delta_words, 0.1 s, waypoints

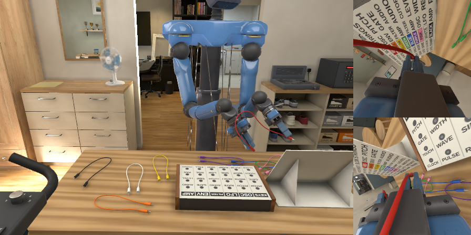R 346 492 951, 54 74 -40, -69 66 30, 10. L 521 444 975, 46 60 -66, 43 49 75, 10. Base. Camera 1469, 0 35 94, 100 -1 0

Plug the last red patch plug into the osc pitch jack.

R left 1 tipaway 0 close 10 L left 1 away 1 tipaway 0 close 10 B500499500
